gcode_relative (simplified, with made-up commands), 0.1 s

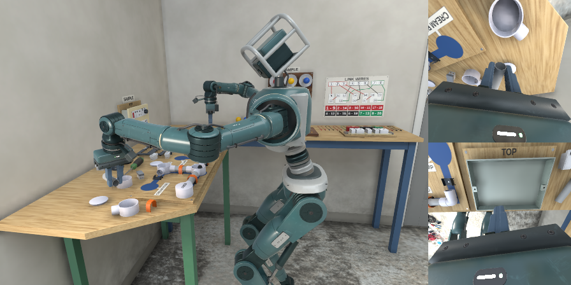R 385 -243 1002, 3 0 -100, 22 -97 1, 0. L 566 404 940, 21 -13 -97, 57 82 1, 23. Base. Camera 59 1099 1277, 22 -94 -26, -98 -21 -4

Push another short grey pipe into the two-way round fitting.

T1 G91 G1 X9.3 Y22.5 Z-0.2 A0.5 B0.4 C-0.9 S0.0
T2 G91 G1 X-9.1 Y-21.7 Z-0.6 A0.1 B-0.1 C-8.2 S0.5
